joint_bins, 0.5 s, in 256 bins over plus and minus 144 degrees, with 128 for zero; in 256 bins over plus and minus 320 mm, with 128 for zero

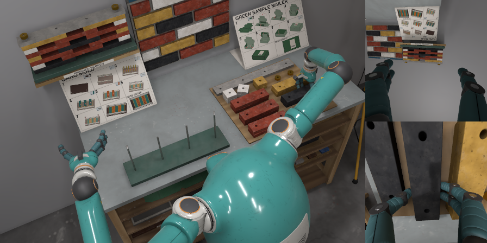R joints 81 114 -110 76 121 -61 -15, 256 -714 51, 1 0 -100, 96 -28 1, 53, tips 0 -36 145, 12 35 147, -12 34 147. L joints 93 130 -62 125 -51 26 83, 433 348 460, 88 -41 -24, 42 91 0, 126, tips 0 75 145, 12 -74 147, -12 -74 147. Torso joints 477. Base. Camera -426 519 1421, 54 -37 -76, -65 -75 -10

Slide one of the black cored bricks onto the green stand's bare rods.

130 132 134 131 123 120 131 70 128 142 122 128 116 125 128 116 125 128 128 128 128 128 128 128 255 128 128 128 128 128 128 128 128 128 128 128 128 128
